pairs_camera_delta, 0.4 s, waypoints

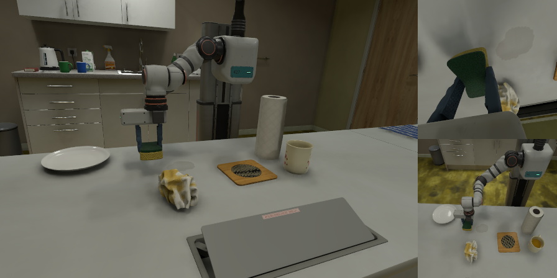R -159 23 755, -1 97 24, 94 -7 33, 48. Camera 346, 5 -95 -32

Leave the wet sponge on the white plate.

position x=-96 y=-4 z=-14 rotation rx=-1.5 ry=+9.2 rz=+3.3 grip=-2
